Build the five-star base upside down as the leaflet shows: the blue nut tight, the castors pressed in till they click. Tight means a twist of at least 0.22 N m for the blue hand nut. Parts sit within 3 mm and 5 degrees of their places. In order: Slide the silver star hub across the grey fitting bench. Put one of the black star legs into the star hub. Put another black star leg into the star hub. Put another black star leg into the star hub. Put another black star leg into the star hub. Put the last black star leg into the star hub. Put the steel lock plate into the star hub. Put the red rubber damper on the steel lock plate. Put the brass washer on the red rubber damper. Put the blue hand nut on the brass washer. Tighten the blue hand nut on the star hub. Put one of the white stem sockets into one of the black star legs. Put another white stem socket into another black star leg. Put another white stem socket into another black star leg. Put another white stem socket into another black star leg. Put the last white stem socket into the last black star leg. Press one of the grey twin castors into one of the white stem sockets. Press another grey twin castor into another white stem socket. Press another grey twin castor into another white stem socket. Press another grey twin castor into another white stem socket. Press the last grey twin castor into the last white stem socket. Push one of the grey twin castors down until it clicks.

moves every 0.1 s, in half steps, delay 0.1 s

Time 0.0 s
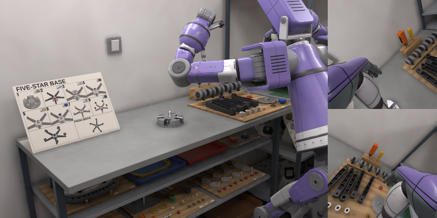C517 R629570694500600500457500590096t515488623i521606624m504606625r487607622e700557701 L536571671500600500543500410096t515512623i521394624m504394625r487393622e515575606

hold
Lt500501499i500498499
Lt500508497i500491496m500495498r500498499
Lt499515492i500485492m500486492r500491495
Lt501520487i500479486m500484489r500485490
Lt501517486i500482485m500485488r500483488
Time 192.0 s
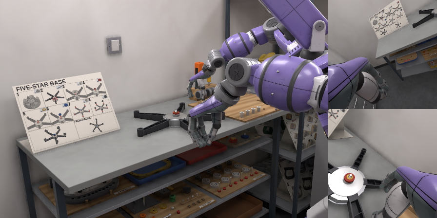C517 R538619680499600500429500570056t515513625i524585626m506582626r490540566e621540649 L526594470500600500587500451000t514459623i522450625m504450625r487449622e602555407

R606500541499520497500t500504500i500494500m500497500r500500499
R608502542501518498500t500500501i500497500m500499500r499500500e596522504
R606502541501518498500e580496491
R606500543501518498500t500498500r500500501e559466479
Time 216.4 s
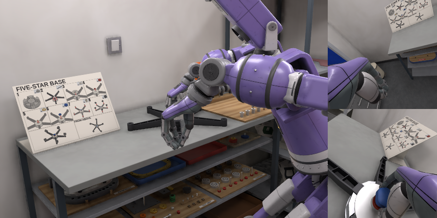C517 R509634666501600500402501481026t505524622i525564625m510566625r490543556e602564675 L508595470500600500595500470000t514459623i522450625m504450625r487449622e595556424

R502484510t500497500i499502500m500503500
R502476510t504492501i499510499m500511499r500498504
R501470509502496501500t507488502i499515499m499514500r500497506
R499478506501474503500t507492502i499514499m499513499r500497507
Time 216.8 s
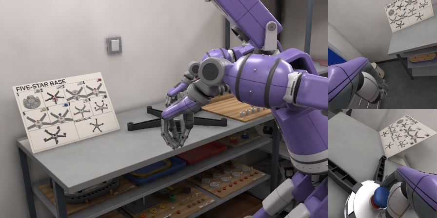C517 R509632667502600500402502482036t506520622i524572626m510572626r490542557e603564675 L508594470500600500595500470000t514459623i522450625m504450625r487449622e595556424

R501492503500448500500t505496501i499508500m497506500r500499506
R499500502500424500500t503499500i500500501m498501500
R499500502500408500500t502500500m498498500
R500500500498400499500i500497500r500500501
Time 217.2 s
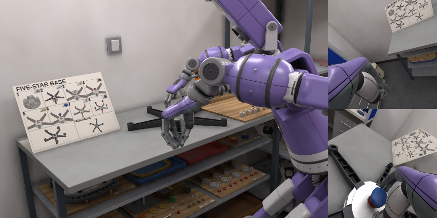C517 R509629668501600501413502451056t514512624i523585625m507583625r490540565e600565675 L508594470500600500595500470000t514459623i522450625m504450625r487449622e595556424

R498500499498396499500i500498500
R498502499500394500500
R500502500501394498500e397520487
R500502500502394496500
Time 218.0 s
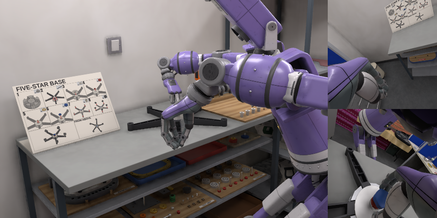C517 R509629668500600499543499410054t515512624i523581626m506582625r490540566e564574670 L508594470500600500595500470000t514459623i522450625m504450625r487449622e595556424

R500502500503400499500e456468481
R499500502503398499500e471460486
R501500503503396499500e480464491
R501500503501394498500
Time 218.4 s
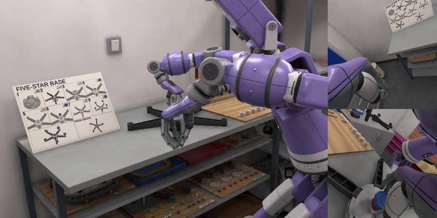C517 R509629668500600500592500462054t515512624i523581626m506582625r490540566e554569666 L508594470500600500595500470000t514459623i522450625m504450625r487449622e595556424

R502500501501394498500e509476504
R500500500501396498500
R498500499500394500500
R500502500498394499500
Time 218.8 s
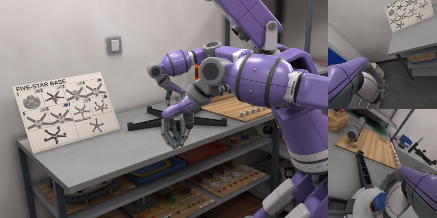C517 R509629668501600501593499536054t515512624i523581626m506582625r490540566e555564666 L508594470500600500595500470000t514459623i522450625m504450625r487449622e595555424

R502500501498394499500
R500500500498396499500
R501500498500396500500
R500500500500396500500
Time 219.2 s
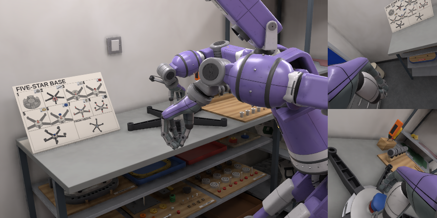C517 R509629668501600501542499591055t515511624i523581626m506582625r490540566e566564671 L508594470500600500595500470000t514459623i522450625m504450625r487449622e595555424

R502500501498396499500
R502500501498408499500
R502500501500424500500
R500500500500454500500
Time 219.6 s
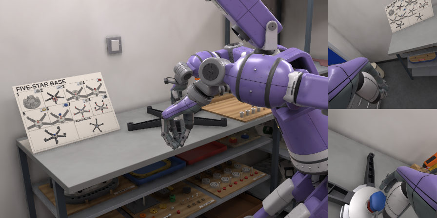C517 R509629668502600501471500596054t515512624i523581626m506582625r490540566e583568675 L508594470500600500595500470000t514459623i522450625m504450625r487449622e595555424

hold
R499502502
hold
Rt500502500i500498500m500499500
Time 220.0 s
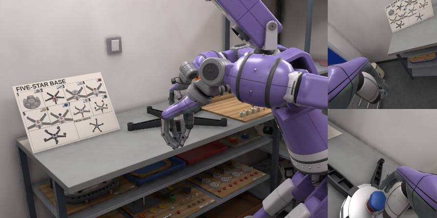C517 R509629668502600501452499588054t515512624i523581626m506582625r490540566e589569676 L508594470500600500595500470000t514459623i522450625m504450625r487449622e595555424

R499500497499506502500t500505500i500495500m500495500
R499498493499514502500t500505500
R499498493500512500500t500505500i500495500m500495500
Rt500504500i500495500m500496500
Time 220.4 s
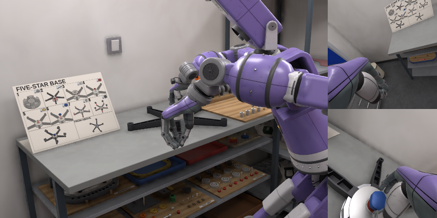C517 R509629668501600501456500590047t515515624i523577626m506578625r490540566e588569676 L508594470500600500595500470000t514459623i522450625m504450625r487449622e595555424

Rt500504500i500494500m500496500
R500500500500502500500t500499500i500494500m500496500
R497500501500522500500i500494500m500496500
R497502501500548500500i500499500m500496501
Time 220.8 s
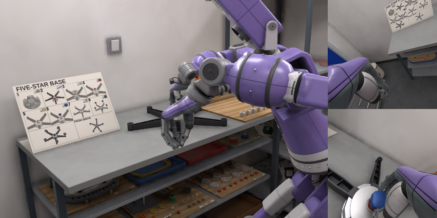C517 R509629667501600501459499591039t515518624i524571626m506573625r490540566e587568676 L508594470500600500595500470000t514459623i522450625m504450625r487449622e595555424

R500508500500576500500m500496500
R500512500500598500500m500495500
R500514500502606501500m500494500
R500514500503608499500t502514498i499492498m500495498
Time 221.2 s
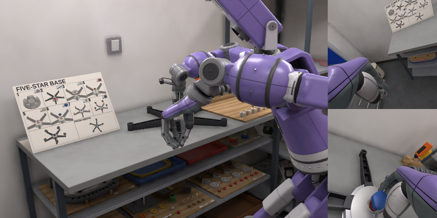C517 R509630667501600500508500600039t514515624i524570626m506569625r490540566e573567673 L508594470500600500595500470000t514459623i522450625m504450625r487449622e595555424

R501514498501610498500t503529493i498485496m499488495r500501498
R499510497500608500500t505542486i498480493m499481491r500500497
R500508500502610501500r500500497
R501508503503608499500i498479493m500481491r500500497
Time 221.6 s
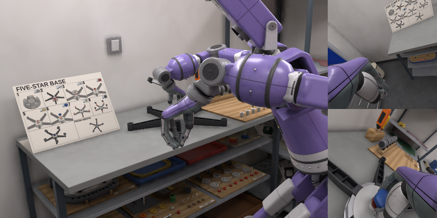C517 R509633667501600500576499565029t514522623i523566625m506566625r490540564e559568668 L508594470500600500595500470000t514459623i522450625m504450625r487449622e595555424

R501510503500610500500t504535487i497480494r500500497
R499514502500608500500m499482492r500500497
R499516502502608501500i497483494r500501497
R498516499501606503500t508536486r500501497
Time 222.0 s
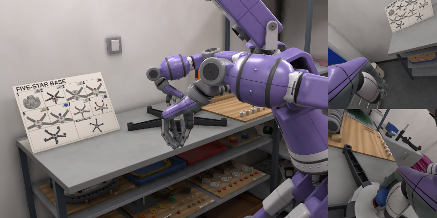C517 R509634667502600501600498492024t512524623i524562624m508565623r490540560e553572665 L508594470500600500595500470000t514459623i522450625m504450625r487449622e595555424

R496516498500608504500
R496514498501610503500
R496514500503610503500t509534487m498481493r500501499
R494516499503610503500
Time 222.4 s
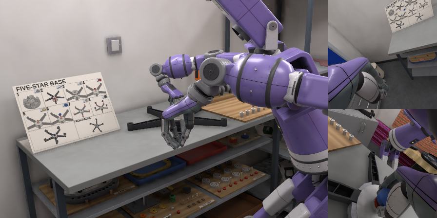C517 R510634667503600500566499425022t510526622i525560624m508566624r490541557e557574667 L508594470500600500595500470000t514459623i522450625m504450625r487449622e595555424

R493516501503612503500
R492516503503610503500t509533487r500501499
R494516504505612504500
R495518507506614502500
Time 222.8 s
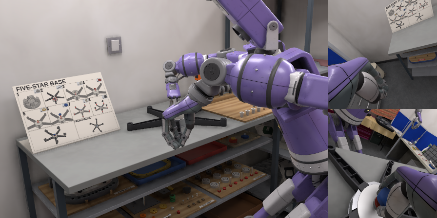C517 R509634667503600500495500400021t509527622i525559623m508566624r490542556e574573673 L508594469500600500595500470000t514459623i522450625m504450625r487449622e595555424

R497518507506614502500
R498518510506610502500
R498518510504598502500
R500518511502580501500
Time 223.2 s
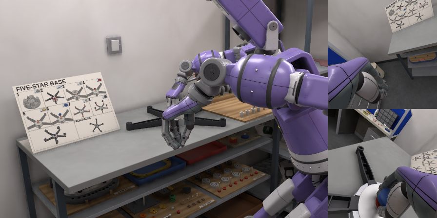C517 R509634666501600500425501434020t508527622i524558623m509567623r490543556e594568676 L508594469500600500595500470000t514459623i522450625m504450625r487449622e595555424

R502518512503550499500
hold
R503518512503506497500
hold
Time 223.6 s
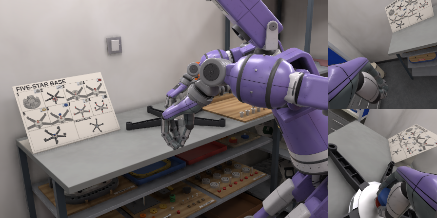C517 R508634666500600499406500466020t508527622i524558623m509567623r490543556e600565675 L508595469500600500595500470000t514459623i522450625m504450625r487449622e595555424

hold
R504514510t509528490i497490496m497483494
R504510510t504512497i499496498m498493498
R504508510t500499500i501500500m500499500
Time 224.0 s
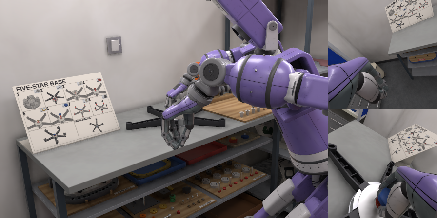C517 R508634666500600500406500467021t508527622i524559623m509567623r490543556e601565675 L508595469500600500595500470000t514459623i522450625m504450625r487449622e595555424

R504504510t500499500i501500500m500501500
R505496513t500498500i500501500m500501500
R505486513t500498500i499501500m500501500
R506476511t500496500i499503499m500503500
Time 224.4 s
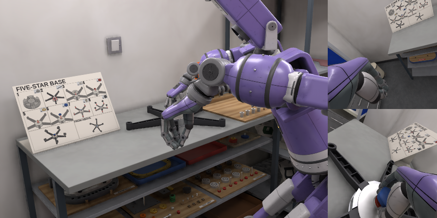C517 R509634667501600500406501467027t508525622i526564624m509571624r490543556e601565675 L508595470500600500595500470000t514459623i522450625m504450625r487449622e595555424

R504470510504496502500t503490501i499512500m499509500r500498505
R501474509504474502500t505489502i499515500m499512500r500497506
R498480506501448503500t505492502i498514500m498510500r500498508
R497488501499422502500t504496501i496509499m496505499
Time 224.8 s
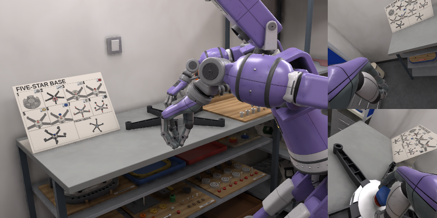C517 R509631668503600502410503456053t512515623i526581625m509585625r490540561e601565675 L508594470500600500595500470000t514459623i522450625m504450625r487449622e595555424

R500500500500402500500i498502500m497499500r500500504
R500502500498394499500i499497501m499495501
R498500499498392499500i501495501
R500500500498394499500m501497500
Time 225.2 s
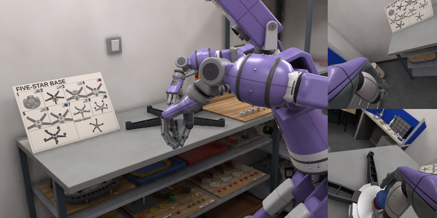C517 R509630669501600501458502409056t515513624i523584625m506583625r490540566e588569676 L508594470500600500595500470000t514459623i522450625m504450625r487449622e595555424

R500502500501392498500e398518480
R500502500502394496500
R498500499501396498500
R500502500501394498500
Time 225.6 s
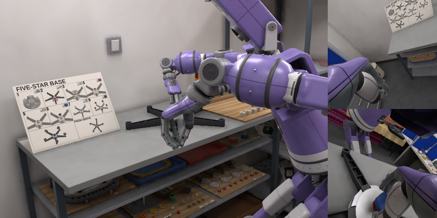C517 R509630668501600501533500405054t515512624i524581625m507581625r490540566e569573672 L508594470500600500595500470000t514459623i522450625m504450625r487449622e595556424

R501502503503398497500e441494475
R500502500503396497500e450470479
R500502500501396498500e465462485
R500500500501394498500e478464491
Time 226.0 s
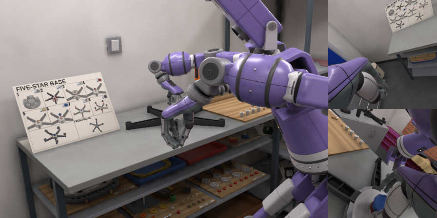C517 R509630668501600501587500451055t517511624i524581625m507582625r490540566e556572667 L508594470500600500595500470000t514459623i522450625m504450625r487449622e595556424

R500500500501392498500e491470496
R501502498501392498500t497503501
R503502499501392498500
R502502501501392498500e529490514
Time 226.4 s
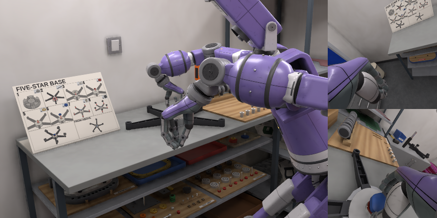C517 R509630668501600500597499526056t516510625i524581625m507582625r490540566e554566666 L508594470500600500595500470000t514459623i522450625m504450625r487449622e595556424

R502502501501394498500t497504500
R502502501500394500500
R502502501500394500500t498503499
R500500500500394500500t501500499
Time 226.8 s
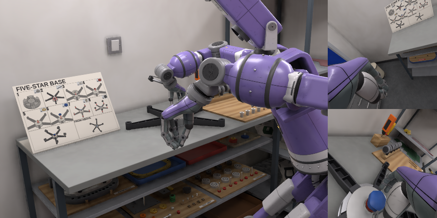C517 R509630669502600501552498585053t514513625i524581625m507582625r490540566e562565669 L508594470500600500595500470000t514459623i522450625m504450625r487449622e595556424

R500502500498396499500
R500500500498396499500t502498500
R500500500498396499500
R500500500500408500500
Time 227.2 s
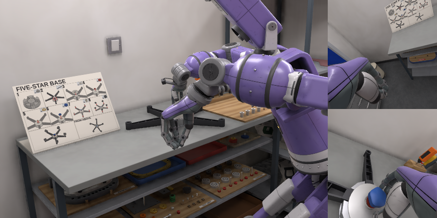C517 R509630669502600501479499598053t515513624i524581625m507582625r490540566e578567674 L508594470500600500595500470000t514459623i522450625m504450625r487449622e595556424

R500500500499428502500
R500500500499456502500
hold
hold
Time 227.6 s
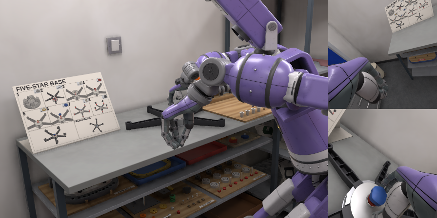C517 R509630668502600502439499579054t515512624i524581625m507582625r490540566e593570676 L508594470500600500595500470000t514459623i522450625m504450625r487449622e595556424

hold
R499500497t500505500i500495500m500495500
R497496492
R495496491t500505500i499500500m500495500
Rt500504500m500499500
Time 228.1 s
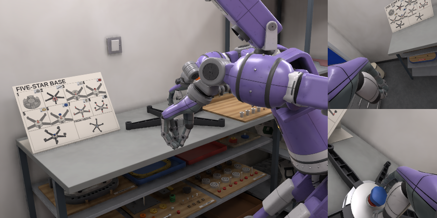C517 R509630668501600502439499580049t515515624i524580626m507578625r490540566e593570676 L508594470500600500595500470000t514459623i522450625m504450625r487449622e595556424

R500498496t500504500m500499500
hold
R499498497500512500500t500503500i501500500m500499500
R499500497500538500500t499503500
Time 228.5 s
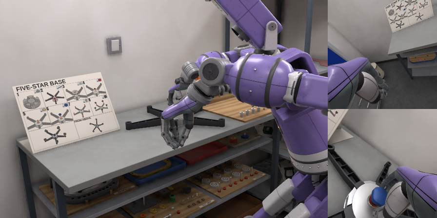C517 R509629668501600502440499580046t516520624i523582625m506579626r490540566e593570676 L508594470500600500595500470000t514459623i522450625m504450625r487449622e595556424

R499500497500566500500t499503500
R501500498500588500500t500503500
R500500500502602501500t500503500
R500500500502606501500t500503500
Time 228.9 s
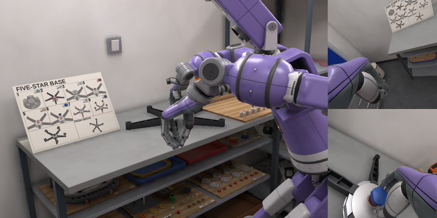C517 R509629667501600501477499597042t515523624i524582626m506578626r490540566e581568675 L508594470500600500595500470000t514459623i522450625m504450625r487449622e595556424

R500500500502608501500t500503500
R498500499502608501500t502505499i499497500m500496499
R497500501503608499500t504519495i499490499m500490497r500500498
R499500502503608499500t506533488i498483497m499484495r500500497
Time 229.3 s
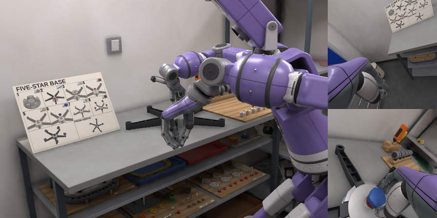C517 R509629667501600501550499587041t512523624i524581626m506577625r490540566e564567670 L508594470500600500595500470000t514459623i522450625m504450625r487449622e595556424

R500500504502608501500t508539484i499482497m499484495r500500497
R503500508502608501500t509535485r500500497
R503502508502608501500t509529486i499485496m500490497r500500497
R500508504502608501500t505514494i499490497m500491498r500500497
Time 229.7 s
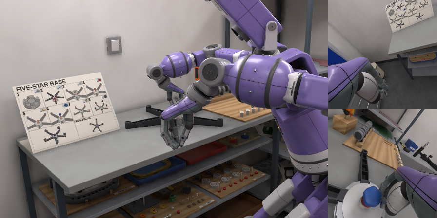C517 R509630667501600501596499528000t514552615i523563623m505560620r490540562e554567666 L508595470500600500595500470000t514459623i522450625m504450625r487449622e595556424

R499510502502606501500t503510496i499490497m500490497r500500497
R500498500500482500500t503511495i499489497m500490497r500501497
Rt503512494i498487496m500490496
Rt503513493i498487496m500490496r500501498
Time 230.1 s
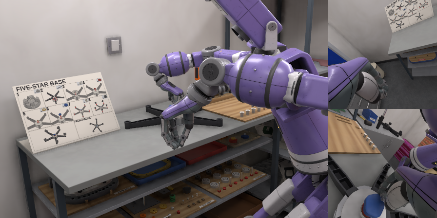C517 R509630667501600502599499483000t517558614i523562623m505556621r490540558e553569665 L508594470500600500595500470000t514459623i522450625m504450625r487449622e595556424

Rt502514492i498486495m500490496r500501499
Rt503515491r500501499
Rt502511493i498487496m499492497r500501498
Rt497474508i500501502m500508504r500498510
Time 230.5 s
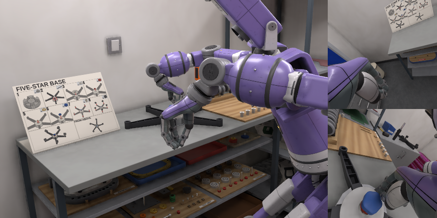C517 R509630667501600502600499498000t517558616i524561624m506553621r490542556e553568665 L508594470500600500595500470000t514459623i522450625m504450625r487449622e595556424

R500502500500488500500t497468508i500507502m500514504r500498510e498488499
R500502500500470500500t498463508i501512502m501518504e498476499
R496502500499464502500t499456506i500516501m501520502
R496502500500468500500t502461500i500515500m501516500e496478498
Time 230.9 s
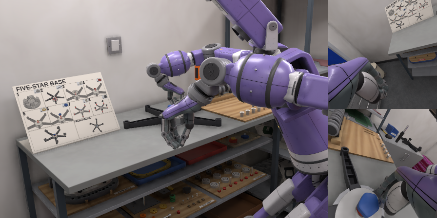C517 R509630667501600502600499507015t514536622i524567626m506565625r490540565e553566665 L508594470500600500595500470000t514459623i522450625m504450625r487449622e595556424

R497500501500480500500t502470498m500511500
Rt500495499i500504499
R501498503497498501500t501510501
R501498503496500500500t501513502
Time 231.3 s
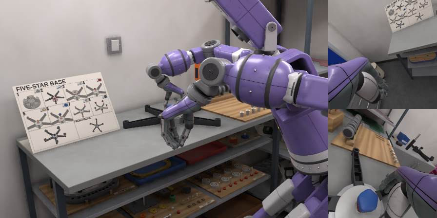C517 R509630667501600502597499522065t515501623i524582626m506581626r490540566e553563665 L508594470500600500595500470000t514459623i522450625m504450625r487449622e595556424

Rt500508501
Rt499504500
Rt499502500
hold
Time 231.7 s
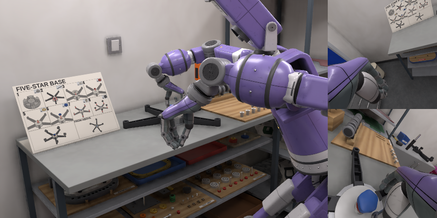C517 R509629667500600500597500522054t515512624i524582625m506581626r490540566e554563665 L508594470500600500595500470000t514459623i522450625m504450625r487449622e595556424

hold
R499500502499500502500
R499500502499498502500
R500500500499478502500
R500500500500452500500
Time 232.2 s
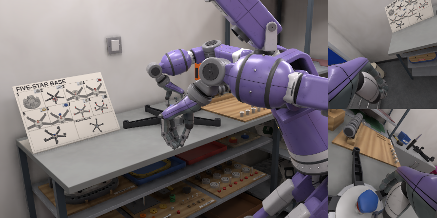C517 R509629667500600500597500524054t515512624i524582625m506581626r490540566e554563666 L508594470500600500595500470000t514459623i522450625m504450625r487449622e595556424

R500500500500424500500
R500500500502400501500
R500500500502390501500e551494524
R503500499502388501500
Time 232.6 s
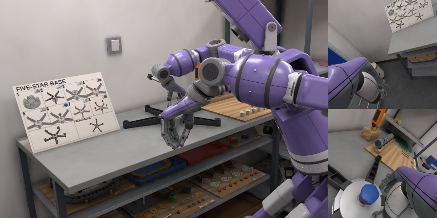C517 R509630667500600500567500575054t515512624i524582625m506581626r490540566e559562668 L508594470500600500595500470000t514459623i522450625m504450625r487449622e595556424

R500498500500390500500
R502502501500388500500
R500500500499388502500
R497500497499390502500i501497500
